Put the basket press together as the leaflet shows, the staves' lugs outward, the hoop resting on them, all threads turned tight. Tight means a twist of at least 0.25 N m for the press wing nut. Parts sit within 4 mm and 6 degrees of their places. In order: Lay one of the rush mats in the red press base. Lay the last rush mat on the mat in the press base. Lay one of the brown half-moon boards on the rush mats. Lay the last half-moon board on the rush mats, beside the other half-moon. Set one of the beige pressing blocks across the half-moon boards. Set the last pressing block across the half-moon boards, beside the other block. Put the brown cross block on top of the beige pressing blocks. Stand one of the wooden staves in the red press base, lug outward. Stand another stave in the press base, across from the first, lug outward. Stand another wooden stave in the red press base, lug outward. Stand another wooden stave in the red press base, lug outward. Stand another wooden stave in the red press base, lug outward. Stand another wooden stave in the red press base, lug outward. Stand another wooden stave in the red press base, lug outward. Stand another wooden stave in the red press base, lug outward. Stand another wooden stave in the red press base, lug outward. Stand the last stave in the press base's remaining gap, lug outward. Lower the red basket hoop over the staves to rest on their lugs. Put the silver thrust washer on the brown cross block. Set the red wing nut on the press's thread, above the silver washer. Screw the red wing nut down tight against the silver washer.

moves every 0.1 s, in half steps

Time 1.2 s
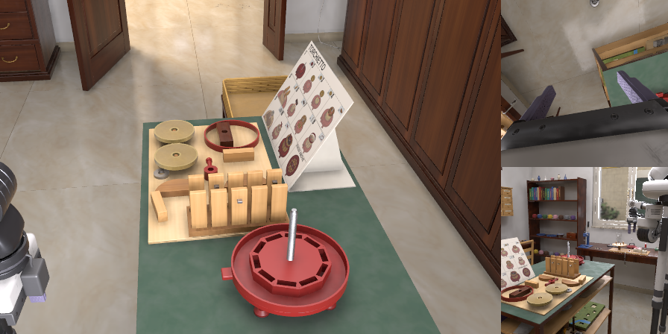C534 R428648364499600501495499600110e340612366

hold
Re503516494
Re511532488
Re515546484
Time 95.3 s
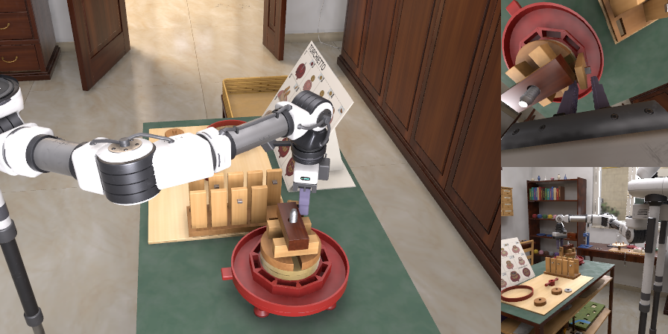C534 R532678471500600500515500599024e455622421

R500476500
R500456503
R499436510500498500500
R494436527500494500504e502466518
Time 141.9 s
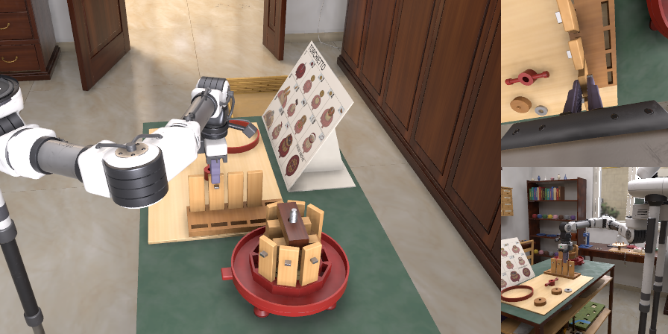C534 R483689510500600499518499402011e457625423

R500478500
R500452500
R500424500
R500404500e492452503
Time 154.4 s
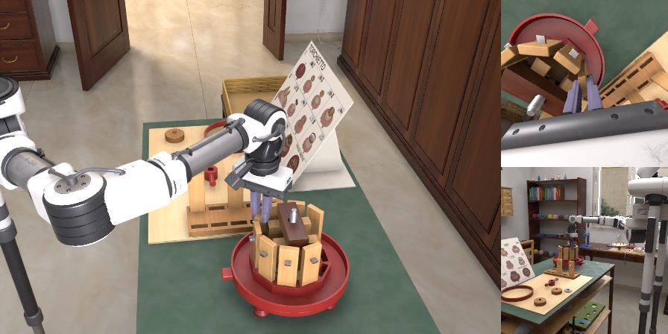C534 R509678461499600501411499545011e440626402

R499502501500500500500
hold
R500500500
R500496500
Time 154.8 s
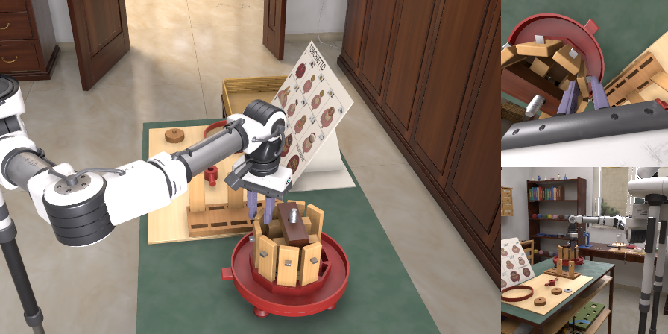C534 R509678462499600501411499545024e440626402

R500480500
R500462503499502499500
R495452520499512499500e505466513
R489456544500524500504
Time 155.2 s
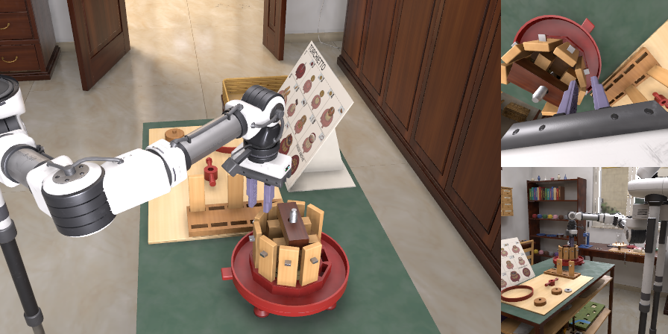C534 R508671464500600501414499550024e440622403

R480476574500538500500
R476502594500548500500e531486534
R472518602500554500500e537490542
R472520602501554501500e539488549
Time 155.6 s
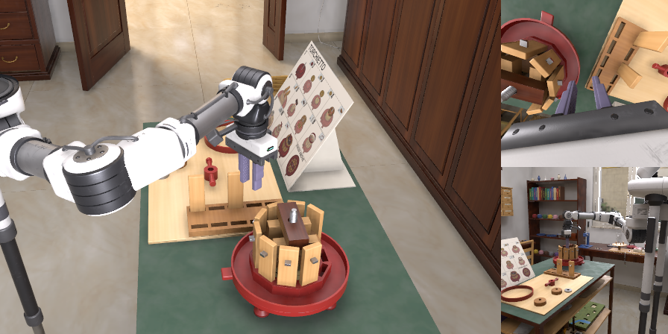C534 R503671484500600500436500577028e446618410

R472522602501554501500e539492552
R472522602500554500500e539492558
R473524600500554500500e539496561
R476524592501550501500e535498559
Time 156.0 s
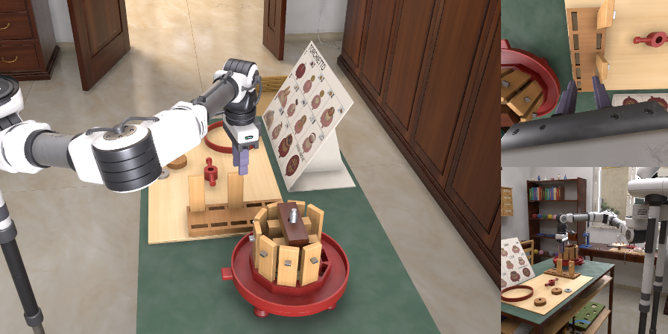C534 R497676505500600499470501595028e455616422

R482526567501538501500
R489526542500524500500
R495516520
hold
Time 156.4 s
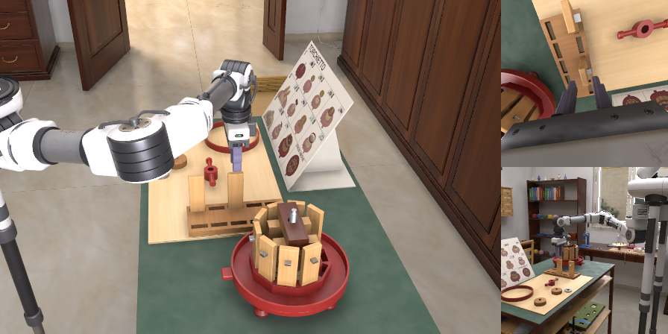C534 R495680513500600499485501599028e459617429

hold
hold
R501518499
R501534499
R501542499501500501500
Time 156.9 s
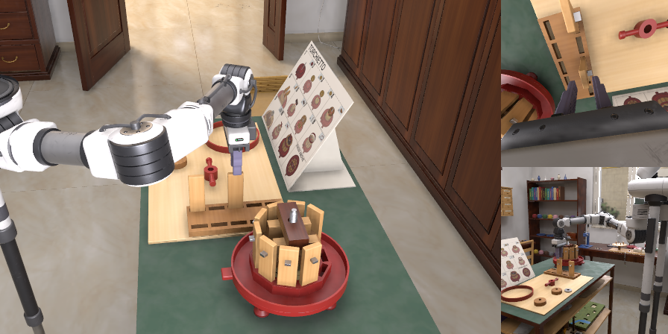C534 R495683512500600499484501599028e459619429

R500538500
R499524499
hold
hold
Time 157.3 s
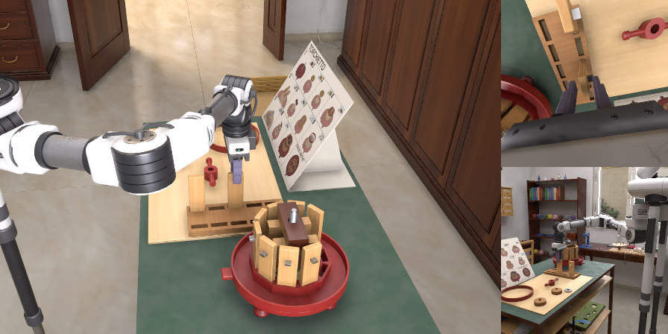C534 R495688512499600500484500599028e460623429

R500500500500500500472
hold
hold
hold
hold
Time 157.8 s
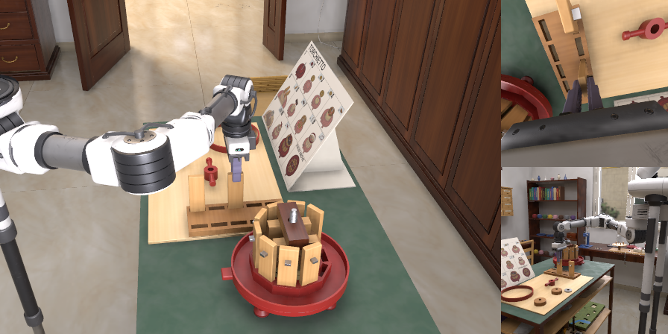C534 R495689512499600500484500599011e460623429

hold
hold
hold
R500480500e497482500
R501456499
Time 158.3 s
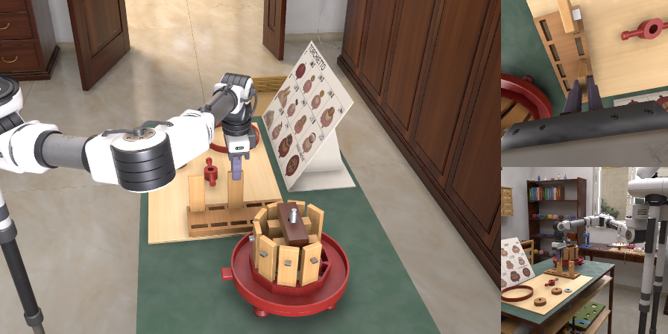C534 R495686512500600500484500599011e459621429

R504430496500504500500
R511416488500510500500
R528414469500524500500e483456489
R546422450500540500500e480456487
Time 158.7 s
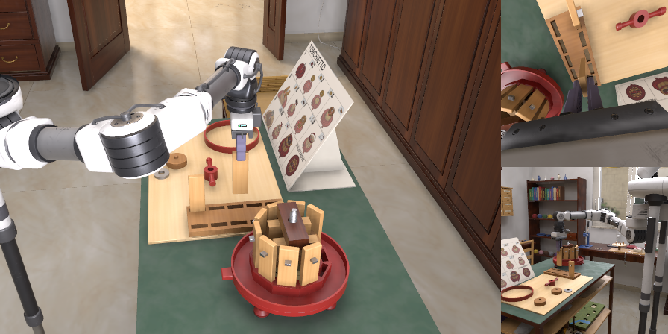C534 R499669508500600500497500600011e457614428

R557430438500550500500e480462487
R562438432500554500500e481468488
R565442429500556500500
R565442429499558499500
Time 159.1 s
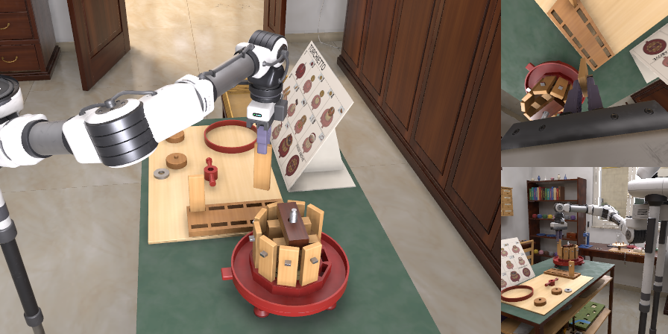C534 R512656494499600501535500594011e453607425

R565440429499558499500
R562440429499556499500
R562442429499556499500e498474517
R565442429499556499500e503474527
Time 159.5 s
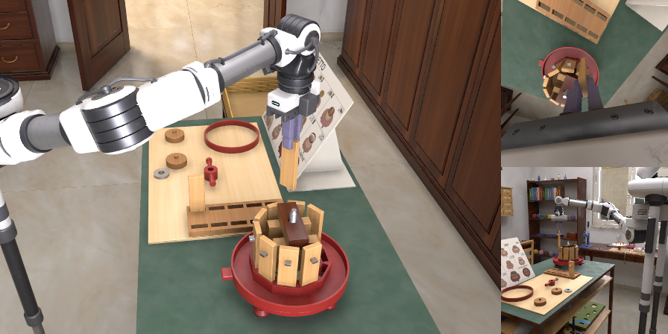C534 R525644479499600500570500571011e452602427

R565440429499556499500e509478535
R564442431500556500500e516486545
R565448429499556499500e524494557
R565462429499556499500e528504570
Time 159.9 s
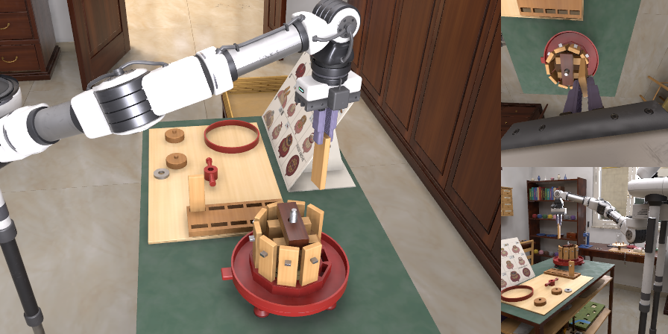C534 R539632464499600500593501537011e455599436

R554508441499548499500
R539560457499536499500
R523598475499518499500
R509610490
